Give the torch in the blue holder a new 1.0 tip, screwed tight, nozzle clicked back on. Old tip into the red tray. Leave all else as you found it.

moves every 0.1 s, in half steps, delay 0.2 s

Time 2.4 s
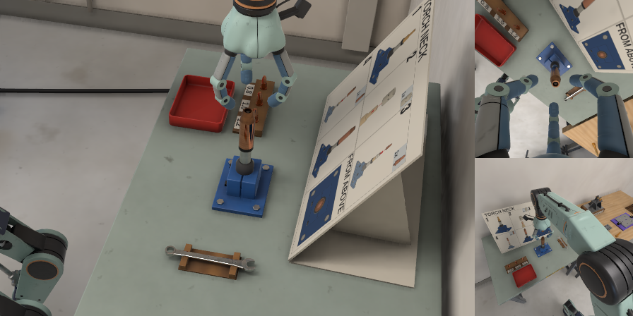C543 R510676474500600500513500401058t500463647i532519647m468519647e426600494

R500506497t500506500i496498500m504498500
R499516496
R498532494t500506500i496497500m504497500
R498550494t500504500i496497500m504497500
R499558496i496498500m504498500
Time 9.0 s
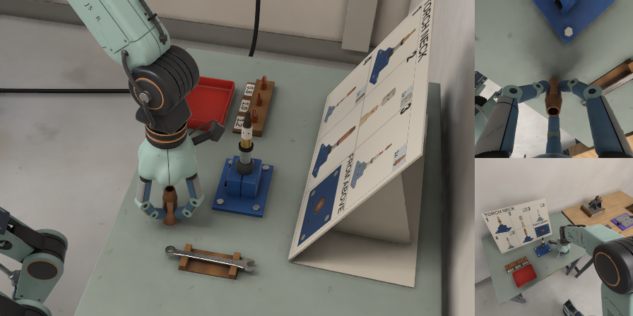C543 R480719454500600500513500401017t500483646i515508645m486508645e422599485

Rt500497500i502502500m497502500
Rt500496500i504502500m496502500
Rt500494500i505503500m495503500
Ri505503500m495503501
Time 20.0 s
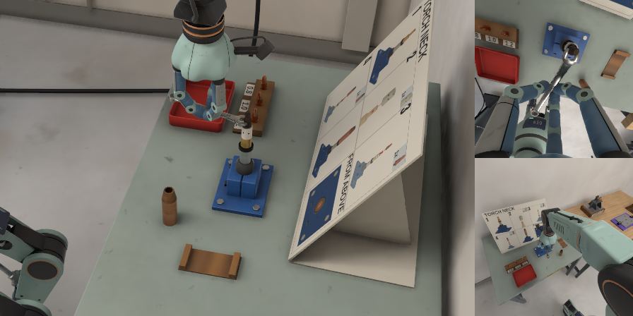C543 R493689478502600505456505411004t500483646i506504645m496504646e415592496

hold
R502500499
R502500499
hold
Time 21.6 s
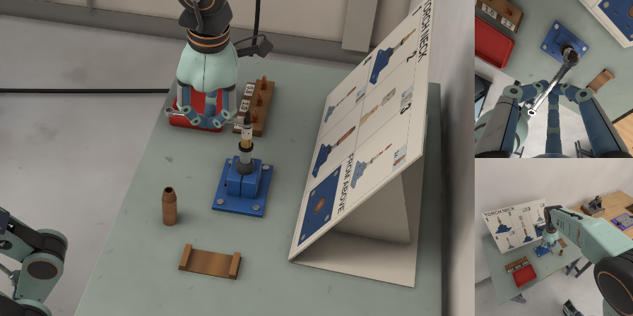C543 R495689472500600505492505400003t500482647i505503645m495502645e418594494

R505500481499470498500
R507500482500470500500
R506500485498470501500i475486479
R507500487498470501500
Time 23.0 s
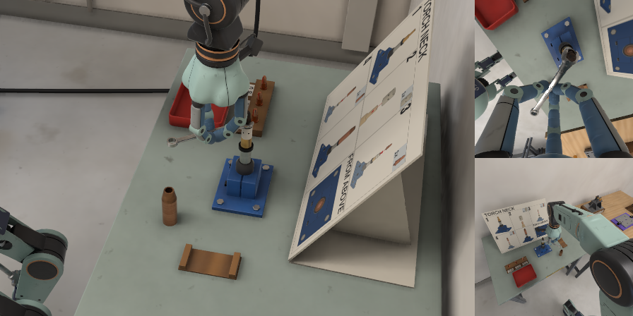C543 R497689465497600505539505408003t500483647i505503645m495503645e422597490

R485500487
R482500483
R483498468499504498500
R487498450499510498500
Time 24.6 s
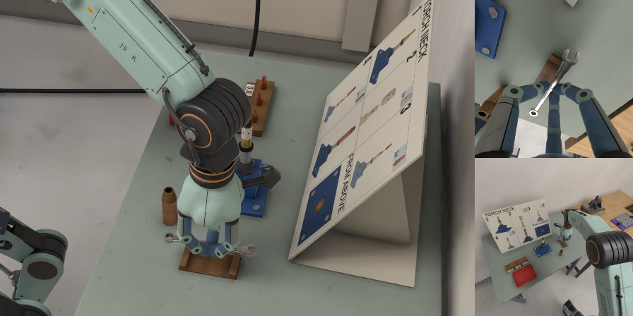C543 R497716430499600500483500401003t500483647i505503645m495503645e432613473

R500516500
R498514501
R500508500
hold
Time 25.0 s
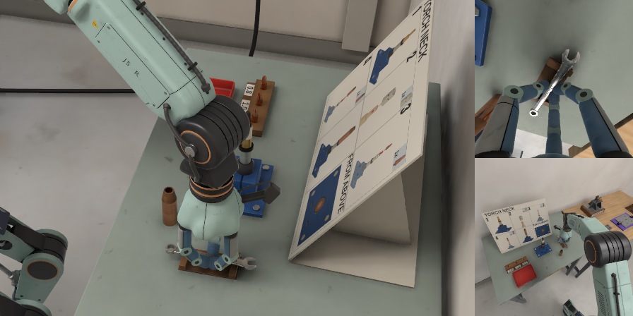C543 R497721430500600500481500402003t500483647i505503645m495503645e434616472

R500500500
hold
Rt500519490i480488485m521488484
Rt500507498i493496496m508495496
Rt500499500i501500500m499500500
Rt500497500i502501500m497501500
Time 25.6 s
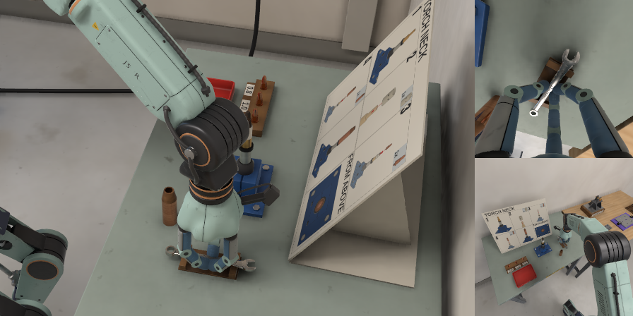C543 R497722430500600500481500402003t500483647i505503645m495503646e434616471

Rt500495499i504502499m496502499
Rt500492499i511506500m489506500
Rm489506500
Rt500499500i509505501m491505501
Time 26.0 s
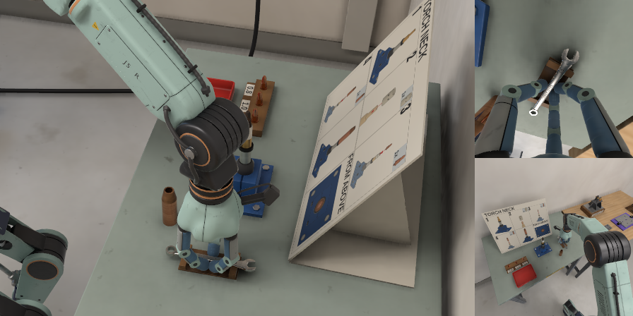C543 R497722430500600500481500402010t500479647i508505646m492505646e434616471

Rt500504500
Rt500505500
hold
Rm499500500
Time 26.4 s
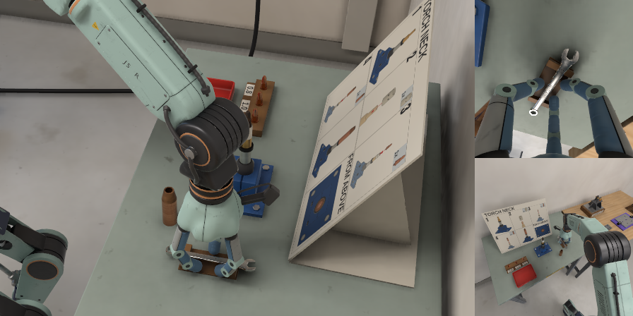C543 R497722430500600500481500402028t500475647i518511646m482511646e434616471

hold
R500498500
R500486500
R500468500
R500442503500502500500
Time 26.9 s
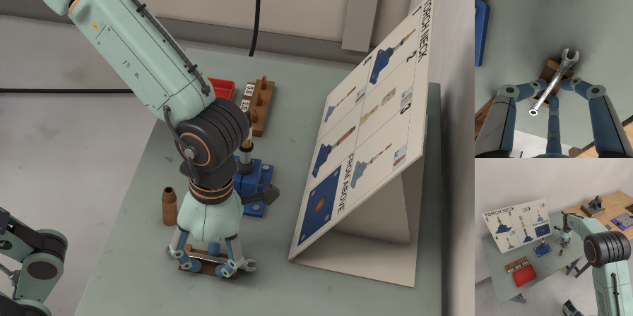C543 R497722430500600500481500402028t500478646i519511646m481511647e434616471

R501420504500504500500
R503404510500504500500
R503398518500506500500
R508400530501506502500
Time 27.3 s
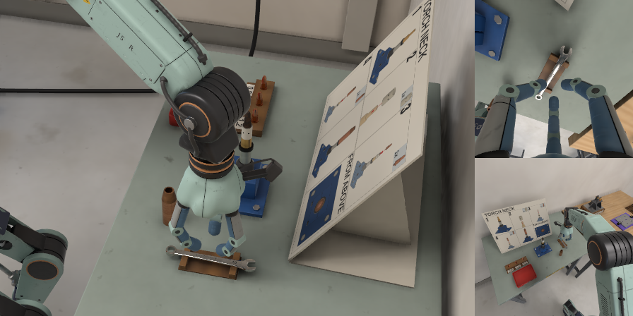C543 R497708431500600500479500402028t500478646i519511646m481511647e431611474

R513404540501508502500
R516418556501508502500
R519428571500508500500
R525446584500506500500
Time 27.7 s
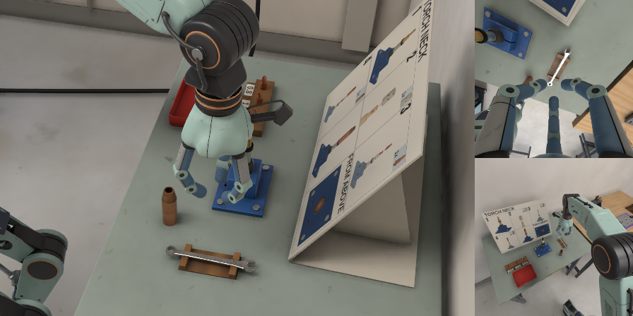C543 R500686438500600500474500403028t500478646i519511646m481511647e426604479

R528464595500506500500
R527486598501506502500
R529500596503506500500
R523518579502504499500
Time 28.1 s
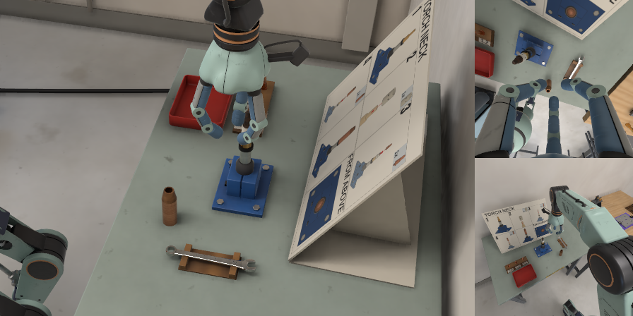C543 R505676457500600499470499405028t500478646i519511646m481511647e425600487

R517532558500504500500
R509538531
R505542514502502499500
R502538503
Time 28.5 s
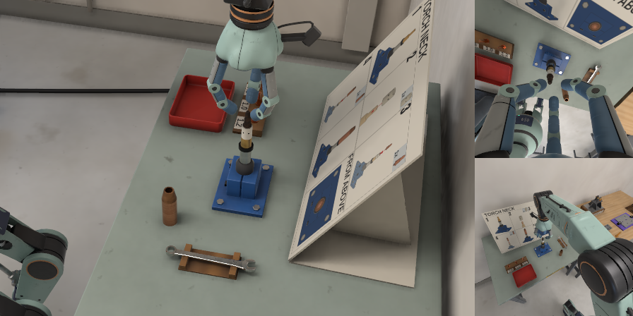C543 R509681472500600499466499406028t500478646i519511646m481511647e427601493

R500530500
R498516501
R500504500500500500500
hold
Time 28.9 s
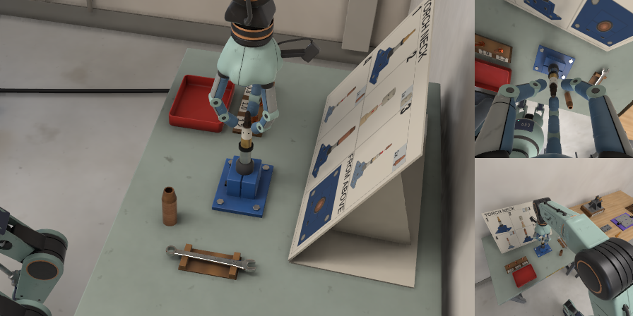C543 R510688473500600500466500406028t500478646i519511646m481511647e428602493

hold
R500500500t500505500i496498500m504498500
hold
Rt500505500i496497500m504498500
Rt500505500i496497500m504498500
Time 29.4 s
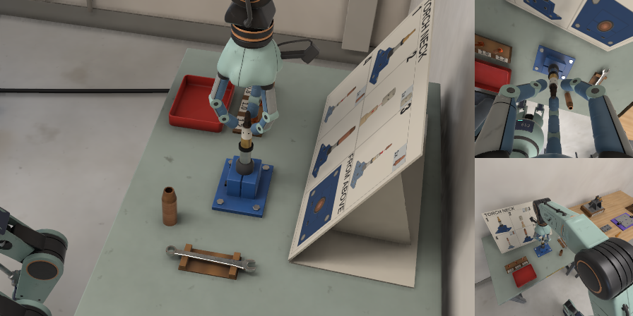C543 R510688473500600500466500406024t500480647i517510646m482510647e428602493

Rt500505500i496497500m504498500
Rt500505500i496498500m504497500
Rt500505500i496498500m504497500
Rt500501500i496498500m504497500
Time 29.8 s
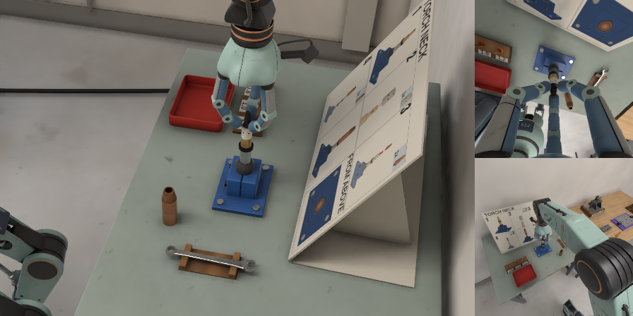C543 R510688473500600500466500406013t500486647i513507647m487508647e428602493

Rt500499500i496497500m505498500
Ri499500500m503499500
Rt500506498i495497497m505497497
Rt500511495i490494493m510494493
R500502500500492500500t500512495i488493492m512494492
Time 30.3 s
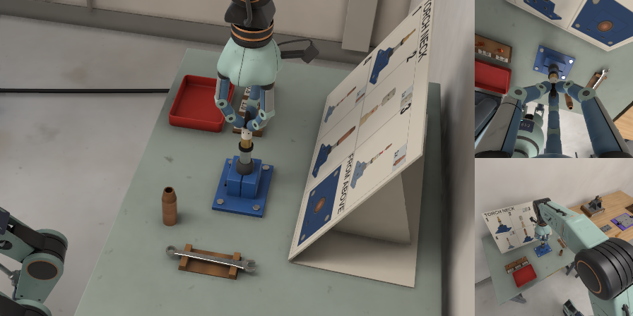C543 R510688473500600500466500406008t500487647i510506647m490505648e428602493

R500500500500454500500t500508496i490495494m510495494
R500500500500412500500i491495495
R500500500500392500500t500508496i490494494
R500500500500390500500t500509495i489493493m512494493
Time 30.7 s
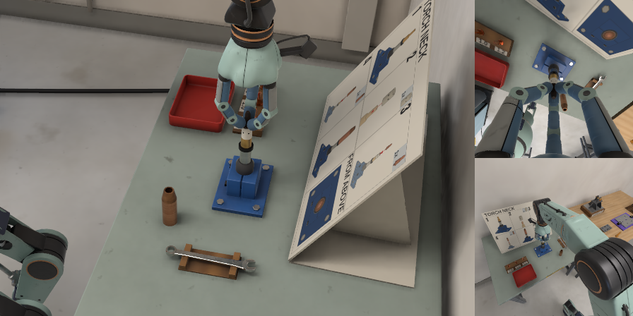C543 R510688473500600500489500401005t500489647i509506646m491505646e428602493

R499500498498388501500t500510495i488492492m513493492
R499500498498388501500t500511495i487492492
R500500500500388500500m513493492
R500500500500386500500
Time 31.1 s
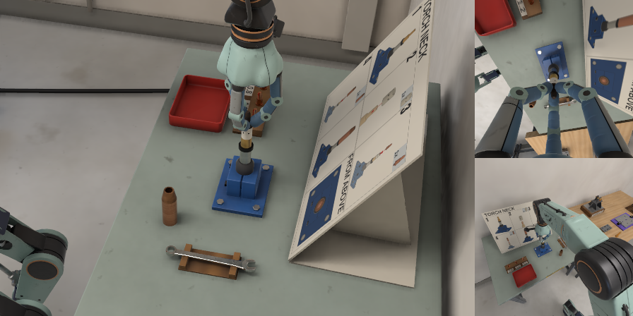C543 R510688473500600500565500424005t500489646i509505646m491505646e428602493

R499500498500388500500
R500500500498388501500
R500500500498388501500
R499500498500390500500
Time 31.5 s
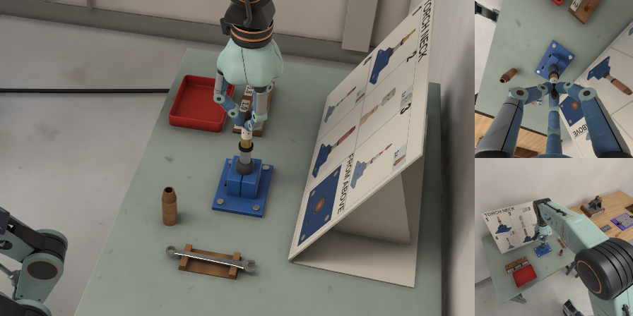C543 R510688473500600500600500498005t500490646i509506646m491505646e428602493

R499500498500390500500
R500500500498388501500
R500500500498388501500
R500500500500390500500
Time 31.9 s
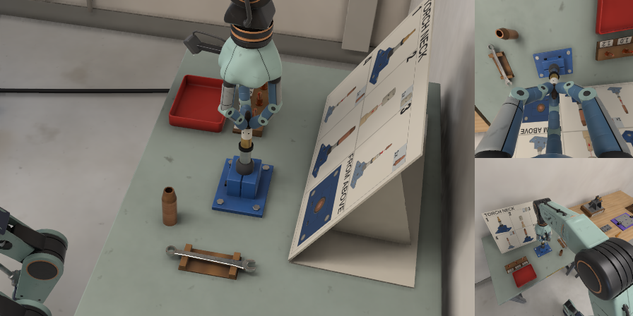C543 R510688473500600500568500573005t500490646i509506646m491506646e428602493

R500500500500388500500
R497500500500386500500
R497500500500390500500
R500500500500388500500t500510494m514494492
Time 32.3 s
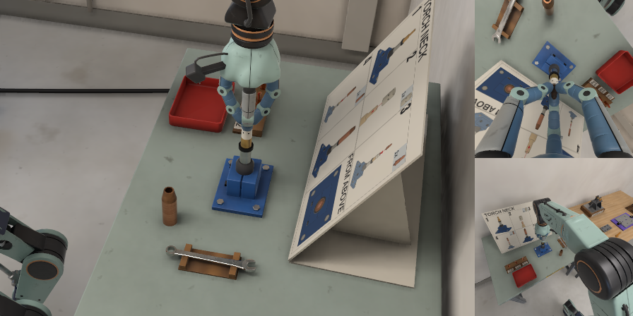C543 R510688473500600500492500600005t500490646i509506646m491505646e428602493

R500500500498388501500
R497500500498396501500
R497500500500434500500
hold
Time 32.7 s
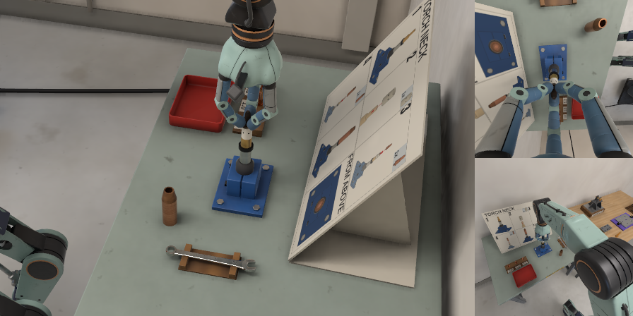C543 R510688473500600500421500561005t500490646i508506646m491505646e428602493

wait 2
Rt500506497i494496496m507497496
R499500498500504500500t500500501i499500500m501500500
R499500498500506500500t500498500i502501500m498501500
R500500500500514500500t500496500i504502500m497502500
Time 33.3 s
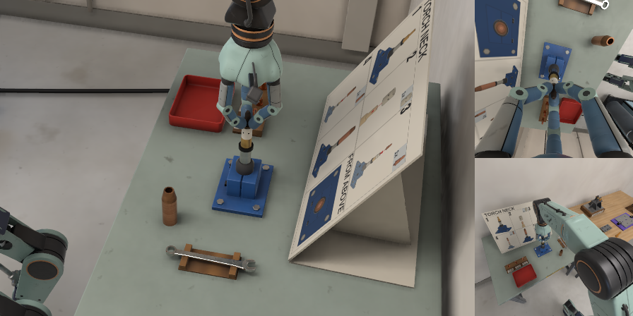C543 R510688473500600500411500545005t500489646i508506646m491505646e428602493

R500500500500552500500t500497499
R500500500500590500500
R500500500500608500500m498501500
R500500500500612500500t500499500i501500500
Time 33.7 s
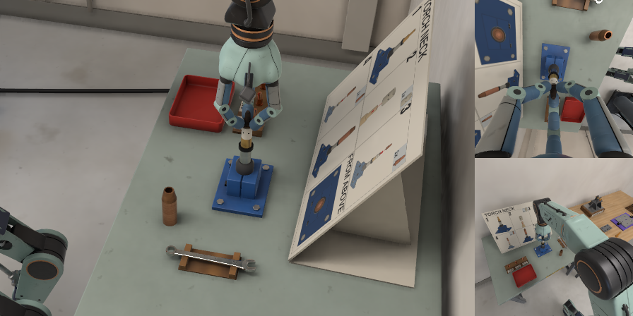C543 R510688473500600500421500561012t500486647i511507646m488507647e428602493

R500500500500610500500i501500500
R500500500500610500500
R500500500500610500500
R500500500500612500500
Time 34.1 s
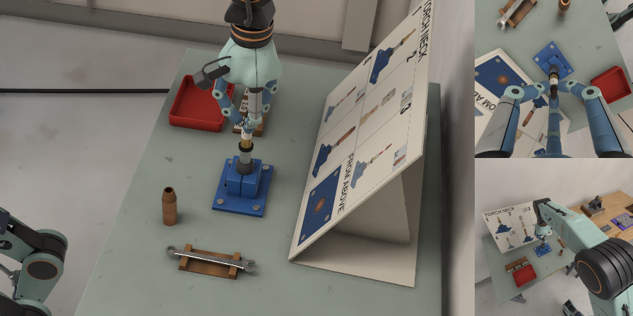C543 R509688473500600500490500599015t500484646i513508646m486508647e428602493

R500500500502610499500
R500500500502610499500
R500500500500612500500
R500500500500612500500
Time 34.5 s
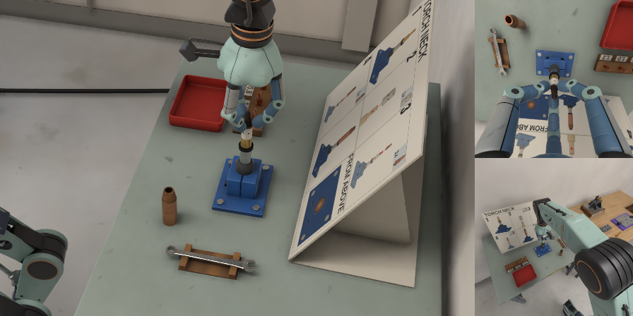C543 R510688473500600500566500575015t500484646i513508646m486508647e428602493

R500500500500608500500
R500500500500610500500
R500500500500612500500
R500500500502610499500
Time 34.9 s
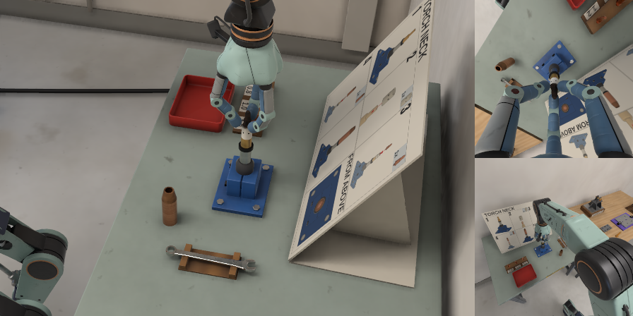C543 R509688473500600500600500503015t500484646i513508646m486508647e428602493

R500500500502610499500
R500500500500612500500
R500500500500612500500
R500500500500612500500
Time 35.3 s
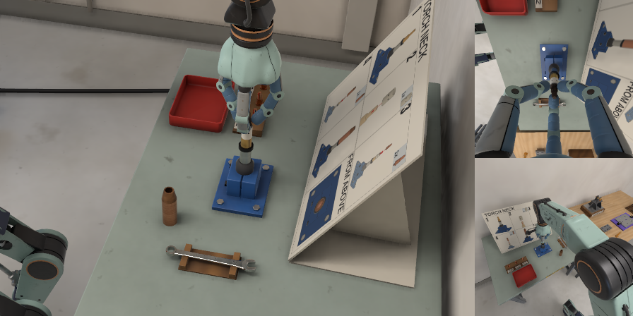C543 R509688473500600500569500428015t500484646i513508646m486508647e428602493

R500500500500612500500
R500500500500608500500
R500500500499610498500
R500500500499610498500
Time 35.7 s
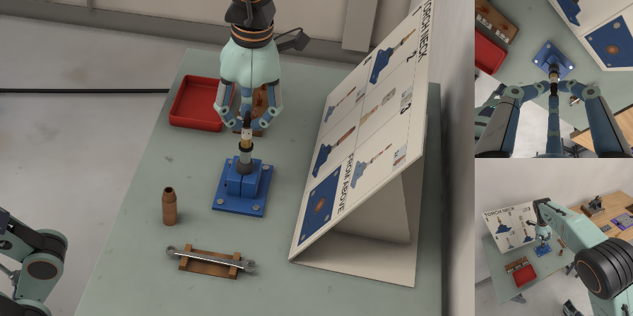C543 R509688473499600500493500400015t500484646i513508646m486508647e428602493

R500500500502610499500
R500500500502610499500
R500500500500612500500
R500500500500602500500
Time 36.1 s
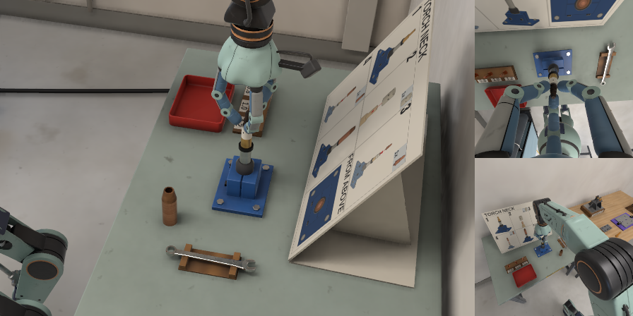C543 R509688473500600500422500437015t500484646i513508646m486508647e428602493

R500500500500566500500
hold
hold
hold
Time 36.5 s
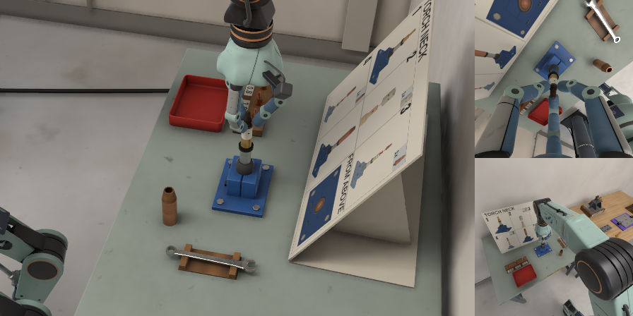C543 R510688473500600500400500501015t500484646i513508646m486508647e428602493

Rt500504500i496498500m504498500
hold
Rt500504500m505498500
Rt500499500i496498500m505497500
Rt500499500i496498500m500500499
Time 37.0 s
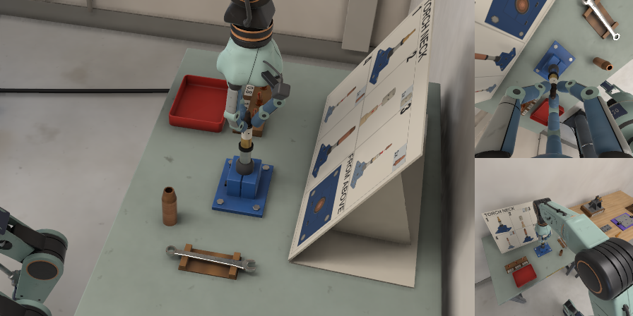C543 R510688473500600500400500503011t500486647i511507646m488507647e428602493

Rt500504498i496497498m505497497
Rt500509496i491495494m510494493
Rt500511495i489494492m513493492
R501500502500476500500t500508496i492495494m510494494
R501498502500432500500t500507497i492495495
